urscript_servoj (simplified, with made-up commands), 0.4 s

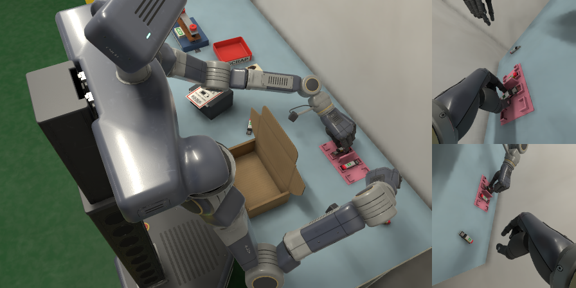R joints 56 38 -34 100 52 -84 -77, 543 -337 170, 55 -28 -79, 46 89 0, 11, tips 15 29 124, 15 65 125, 7 43 74, -10 40 66, -22 39 60. L joints 1 53 -47 40 92 -48 -87, 625 -99 24, 29 -34 -90, -6 93 -37, 3, tips 15 -33 124, 16 -59 126, 7 -44 66, -10 -42 59, -22 -41 54. Torso joints 586. Base. Camera -37 -545 1032, 23 52 -82, 91 -42 -1
right: servoj([0.9689, 0.6598, -0.5991, 1.7503, 0.9051, -1.4690, -1.3466])
right: rq_move(227)
right: set_thumb([0.015, 0.029, 0.124])
right: set_index([0.015, 0.065, 0.125])
right: set_middle([0.007, 0.043, 0.074])
right: set_ring([-0.010, 0.040, 0.066])
right: set_little([-0.022, 0.039, 0.060])
left: servoj([0.0110, 0.9168, -0.8164, 0.6933, 1.5990, -0.8316, -1.5254])
left: rq_move(246)
left: set_thumb([0.015, -0.033, 0.124])
left: set_index([0.016, -0.059, 0.126])
left: set_middle([0.007, -0.044, 0.066])
left: set_ring([-0.010, -0.042, 0.059])
left: set_little([-0.022, -0.041, 0.054])
set_torso([0.586])
set_base([0.000, 0.000, 0.0000])

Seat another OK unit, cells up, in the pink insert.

right: servoj([0.9680, 0.6607, -0.5992, 1.7474, 0.9051, -1.4678, -1.3472])
right: rq_move(228)
right: set_thumb([0.015, 0.028, 0.124])
right: set_index([0.015, 0.064, 0.125])
right: set_little([-0.021, 0.039, 0.060])
left: servoj([0.0384, 0.8531, -0.8153, 0.7719, 1.5698, -0.7632, -1.6035])
left: rq_move(255)
left: set_thumb([0.017, -0.039, 0.123])
left: set_index([0.017, -0.053, 0.124])
set_base([0.000, 0.000, 0.0001])
